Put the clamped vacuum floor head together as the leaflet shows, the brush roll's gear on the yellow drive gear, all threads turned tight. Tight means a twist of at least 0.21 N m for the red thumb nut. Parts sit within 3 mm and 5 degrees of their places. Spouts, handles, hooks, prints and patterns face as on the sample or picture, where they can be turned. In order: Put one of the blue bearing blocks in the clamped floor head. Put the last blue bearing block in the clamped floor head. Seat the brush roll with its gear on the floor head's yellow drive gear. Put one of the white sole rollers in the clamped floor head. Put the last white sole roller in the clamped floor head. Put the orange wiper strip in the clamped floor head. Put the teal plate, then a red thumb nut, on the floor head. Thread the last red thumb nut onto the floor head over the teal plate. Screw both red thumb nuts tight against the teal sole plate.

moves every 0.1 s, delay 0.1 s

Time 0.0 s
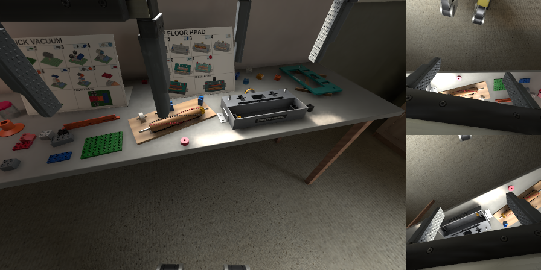C546 R531526317500600500400500501110e592485280 L477528285500600500400500501110e407489279 E501545

hold
B500500504
B502500514
B504500528
B505500542
R499500501 L499500500 B506500554
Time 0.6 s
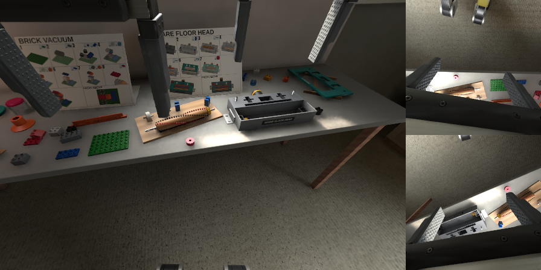C546 R531526317500600500400500501110e593485278 L477528285500600500400500501110e408489281 E501545

R499500500 B508501564
L499500500 B509501570
B509501574
R499500500 B509500576
B509500574
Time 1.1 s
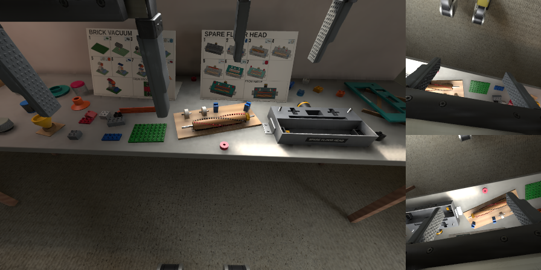C546 R531526317500600500400500501110e593485277 L477528285500600500400500501110e408489282 E501545

B509500569
B508501562
B506501552
R501500499 B505500540
B503500527
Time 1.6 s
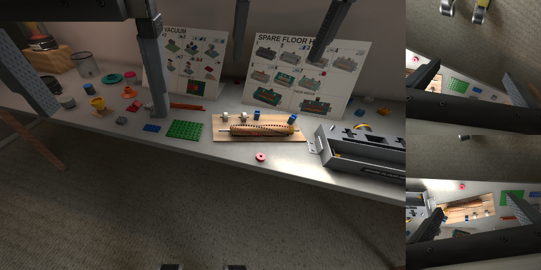C546 R531526317500600500400500501110e592485279 L477528285500600500400500501110e408489280 E501545

B502500513
R501500500 L501500500 B506500502
B516500498
B530500497
B543500497
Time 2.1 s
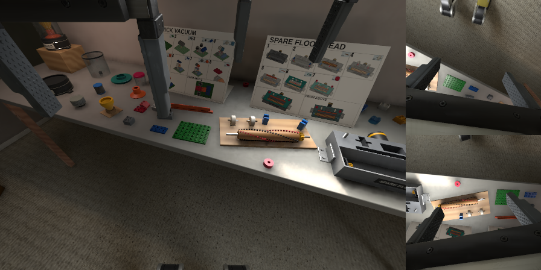C546 R531526317500600500400500501110e592485279 L477528285500600500400500501110e407489278 E501545

B554500497
R500500501 B560500497
B563500496
B563500496
B560500496
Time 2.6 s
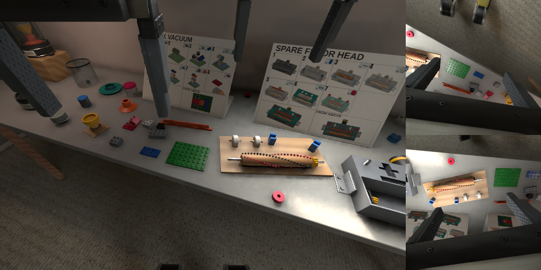C546 R531526317500600500400500501110e592485280 L477528285500600500400500501110e407489279 E501545

B553499497
B543499497
B531500498
B517500499
hold
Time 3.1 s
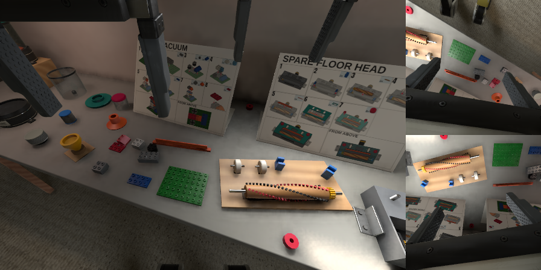C546 R531526317500600500400500501110e592485279 L477528285500600500400500501110e407489278 E501545

hold
hold
hold
hold
hold
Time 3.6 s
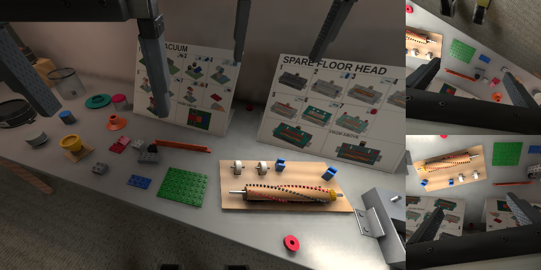C546 R531526317500600500400500501110e592485280 L477528285500600500400500501110e407489279 E501545

E499500
E486497
E459493
E425487
E393481
E369476
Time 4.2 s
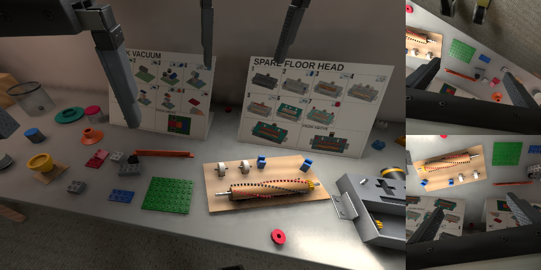C544 R514527321500600500402500482110e581486295 L467528279500600500402500482110e399490260 E490544

E358474
E360475
E376478
E404483
E440489
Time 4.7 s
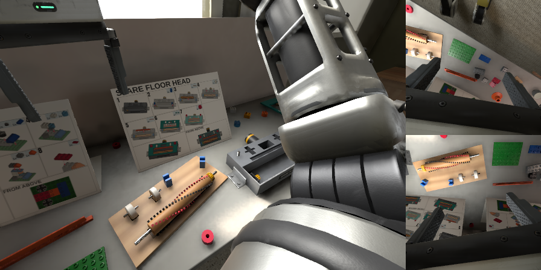C536 R449530303500600500441500419110e515488330 L443531240500600500441500419110e407492180 E447536

hold
hold
hold
hold
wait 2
R501503501500502500460 L499500495
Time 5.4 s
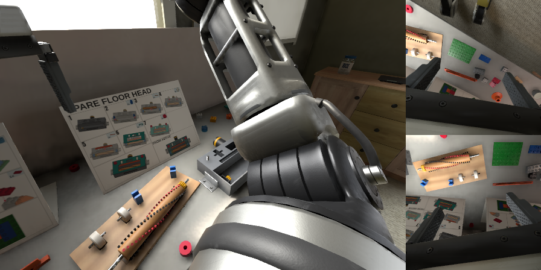C535 R442530296500600500449500414110e504489331 L442532234500600500450500414110e413493170 E441535

R501507503500505500460 L497500489
R502513505500510500460 L494500480
R503518507500515500473 L491500472
R504521509500518500500 L490500467
R504523510500519500500 L491500467
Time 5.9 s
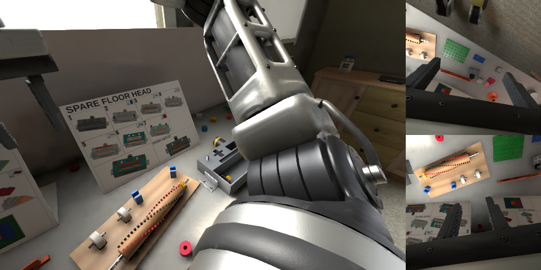C535 R443536299500600500435500424042e505490333 L439532224500600500450500414110e412496162 E441535

R505524511500520500500 L492500472
R505524511500520500500e508504506 L493500478
R505524510500519500500e508503505 L496500485
R504523510500519500500e507504505 L497500491
R504523510500519500500
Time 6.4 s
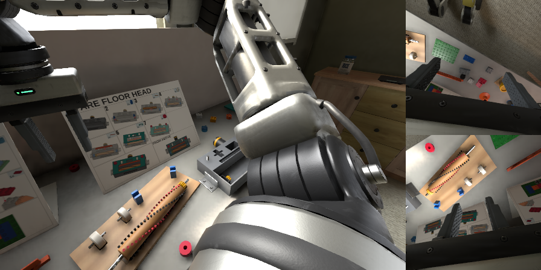C535 R445549304500600500413500451042e509493336 L436532212500600500450500414110e414503149 E441535

R504524510500520500500
R505524510500520500500 L500500500
R505524510500519500500
R505524510500519500500
R504523510500519500500
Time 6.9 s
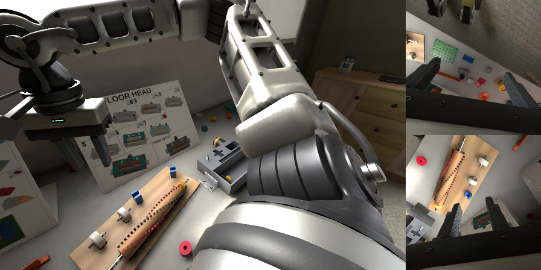C535 R448562310500600500401500486042e512497340 L436532212500600500450500414110e414504148 E441535

R504523510500519500500e503504503
R504524511500520500500e503505504
R505524510500520500500e503513508
R505524510500519500500e503517509
R504524510500519500500e502517508
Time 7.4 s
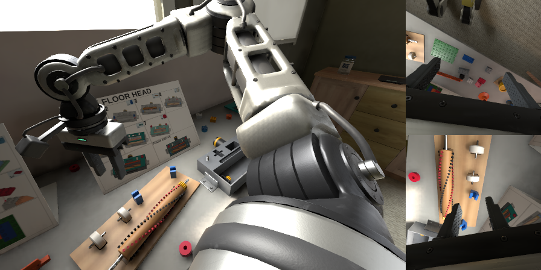C535 R450575315500600500402500522042e514501343 L436532212500600500450500414110e414504148 E441535

R504523510500519500500e503519509
R505523510500519500500e504517508
R505524511501519500500e504517507
R504524510501519500500e504518507
R503523509500517500500e503516506
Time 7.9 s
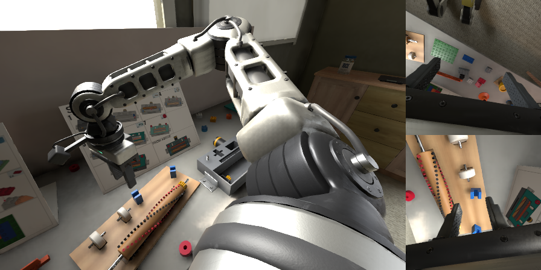C535 R452587321500600500416500554042e516510347 L436532212500600500450500414110e414504148 E441535

R503522507500514500500
R503522505500510500500e501513504
R501517503500506500500e500515504
R500512501e500511503
R500506500
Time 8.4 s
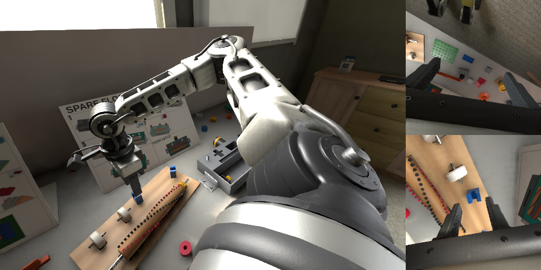C535 R453599324501600500429501570042e516520350 L436532212500600500450500414110e414504148 E441535

hold
hold
R500505500500499501500
R500511501
R500517501
R499519500
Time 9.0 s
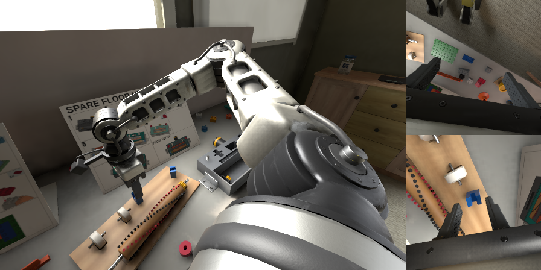C535 R453601324500600500428500569042e516521350 L436532212500600500450500414110e414504148 E441535

R500516500
R500510500
R500504500
hold
hold
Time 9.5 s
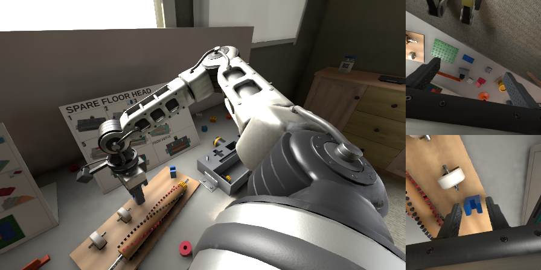C535 R453608324500600500428500569042e514524350 L436532212500600500450500414110e414504148 E441535

R500500500500500500479
hold
hold
hold
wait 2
R500491500
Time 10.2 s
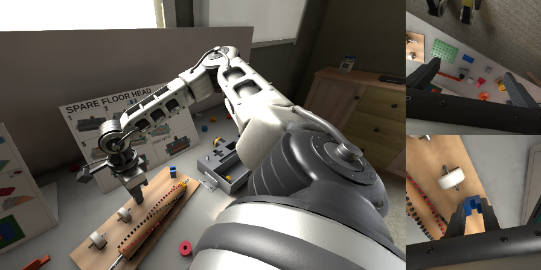C535 R453608324500600500428500569026e514524350 L436532212500600500450500414110e414504148 E441535

R501479500
R503467502
R508461504
R521463511
R536471519e547498501
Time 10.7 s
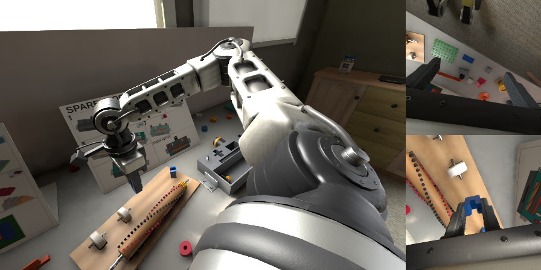C535 R456594325499600500428499569026e519520350 L436532212500600500450500414110e414504148 E441535

R546483524
R549493526500501500500
R550499527
R551501528500501499500
R551501528
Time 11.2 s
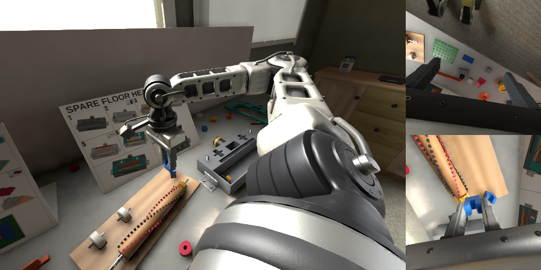C535 R480587338499600500429499570026e549527349 L436532212500600500450500414110e414504148 E441535

R551501527501501499500
R551500527501501499500
R551500528
R551501528500501499500
R552501528e530510471
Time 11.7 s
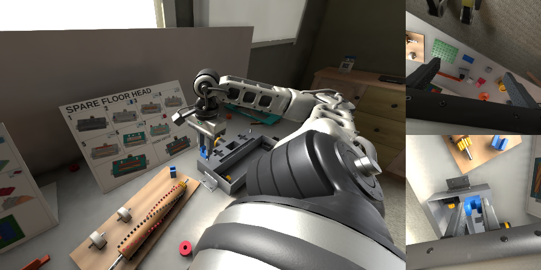C535 R509587354499600500430499571026e577548333 L436532212500600500450500414110e414504148 E441535

R552501528e527497473
R552500528501501499500e523488476
R551500528e520489478
R551500528501501499500e516489481
R551500528e512490485
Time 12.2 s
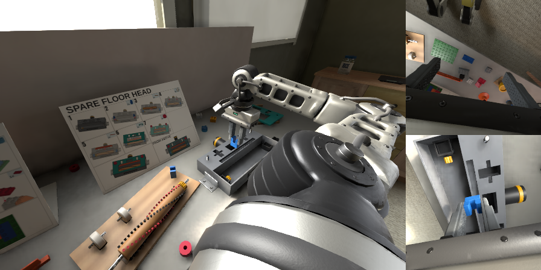C535 R534587367499600500431500572026e588545322 L436532212500600500450500414110e414504148 E441535

R551500528500501499500e508494489
R550500527500501500500
R549501526501501500500
R546505524501501499500
R539509521e498500504
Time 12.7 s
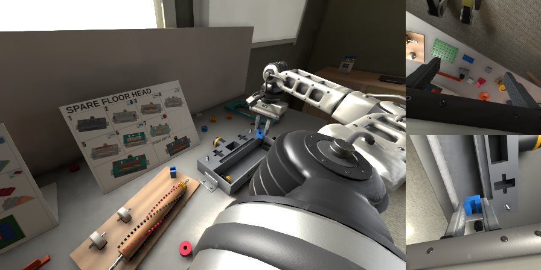C535 R560588381499600500432499573026e592542317 L436532212500600500450500414110e414504148 E441535

R527516516e498505502
R516521509
R507522504
R502520501500501500500
R500516501
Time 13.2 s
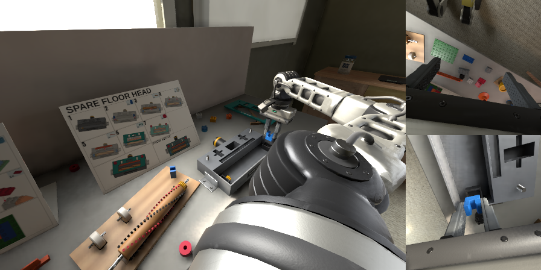C535 R571597387500600500432500573026e591543318 L436532212500600500450500414110e414504148 E441535

R500512500
R499508500
R499504500
R500502500
hold
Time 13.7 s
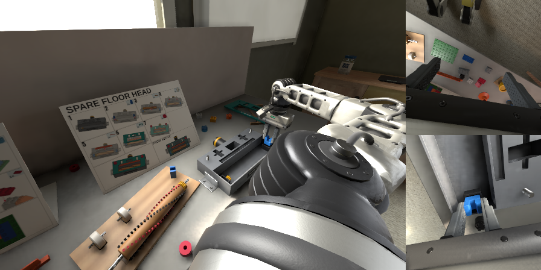C535 R571602387500600500433500574026e591544318 L436532212500600500450500414110e414504148 E441535

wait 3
R500501501
R500503501499499500500
R500504501
R500504500500500500500
R500504500
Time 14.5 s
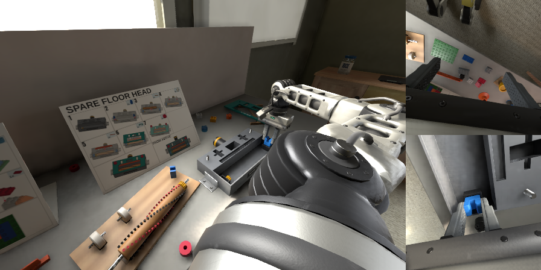C535 R571603387500600499432501573026e591544318 L436532212500600500450500414110e414504148 E441535

R500505500
R500505500
R500505500
R500504500
R500503500
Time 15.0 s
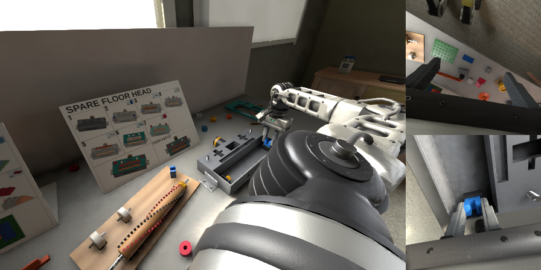C535 R571606387500600499432500574026e591544318 L436532212500600500450500414110e414504148 E441535

hold
R500501500
hold
hold
R500501500500500500510
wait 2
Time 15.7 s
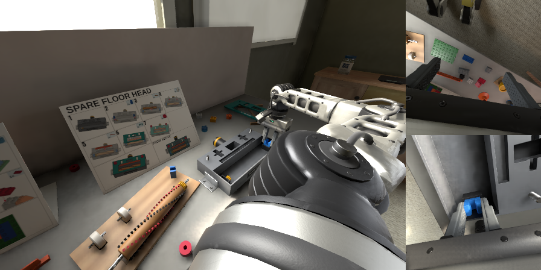C535 R571606387500600500432500574036e591544318 L436532212500600500450500414110e414504148 E441535

hold
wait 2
R500490500e500502500
R499479500
R493471497500501500500
R485469493500503500500
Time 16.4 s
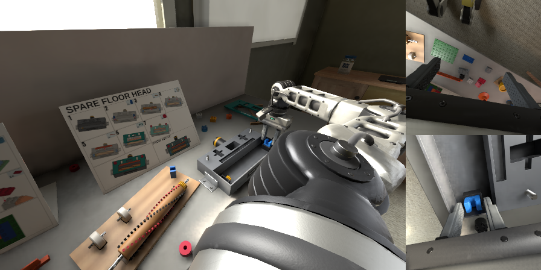C535 R571602387500600500432500574036e591544318 L436532212500600500450500414110e414504148 E441535

R469476488500505500500e500499500
R456487483500507500506e498502503
R448495480500508500500e496501506
R447498479499509500500e494500509
R447500479499509500500e492499512
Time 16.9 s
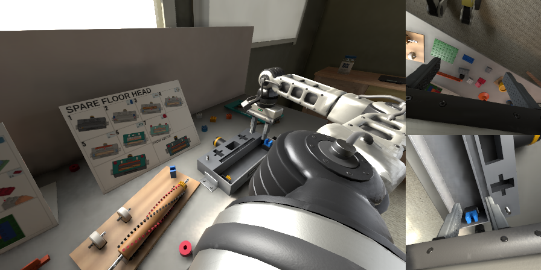C535 R553592380500600500440500580042e591543319 L436532212500600500450500414110e414504148 E441535

R448501479500509500500e489499515
R448500479500509501500
R447500479500509501500
R447500479499509500500
R447500479500509500500
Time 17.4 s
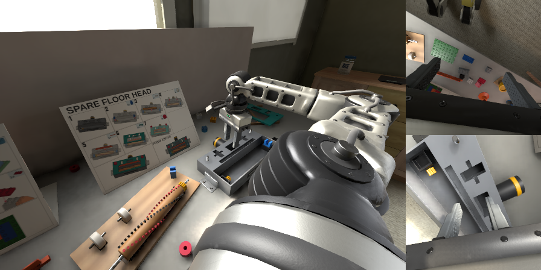C535 R522592368500600500455500589042e582541330 L436532212500600500450500414110e414504148 E441535

R448500479500509500500
R448500479500509501500
R448500479500509501500
R448501479500508500500
R451502481500508500500
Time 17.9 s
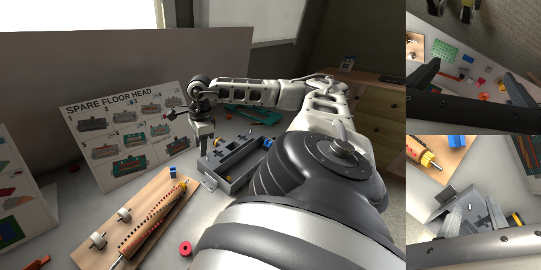C535 R497592358500600500469500595042e568537341 L436532212500600500450500414110e414504148 E441535

R456505483500508501500
R467511487500506501500
R478516491500504500500
R489515496
R496511499
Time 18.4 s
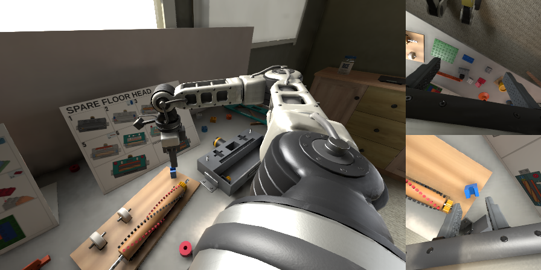C535 R477597349501600500480500598042e549534350 L436532212500600500450500414110e414504148 E441535

hold
hold
hold
R500500500
R500501500
R500505500500500501500
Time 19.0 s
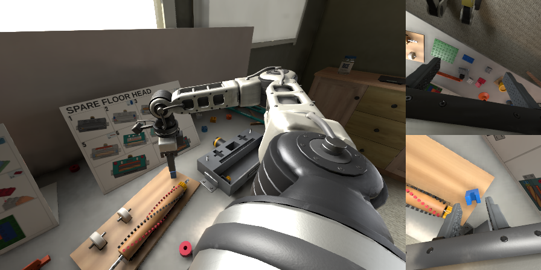C535 R476600349500600500480500598042e547535350 L436532212500600500450500414110e414504148 E441535

R500511500
R501517500
R500519500499499500500
R500515500
R500510500500500500500
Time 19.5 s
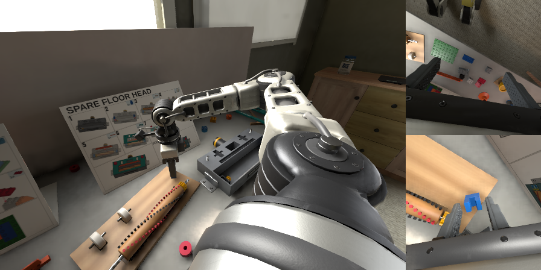C535 R476607349500600499480501598042e547536350 L436532212500600500450500414110e414504148 E441535

hold
hold
hold
R500500500500500500480
hold
hold
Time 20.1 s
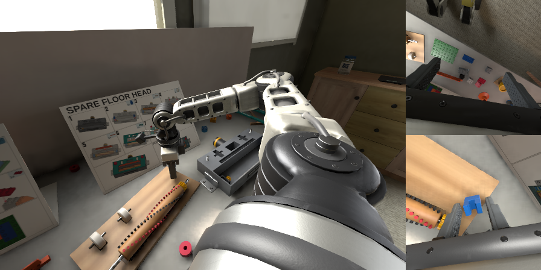C535 R476608349500600500480500598037e547537350 L436532212500600500450500414110e414504148 E441535

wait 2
R500500499500500500495
hold
R500500500
hold
R500495500
R500486500
R501474500
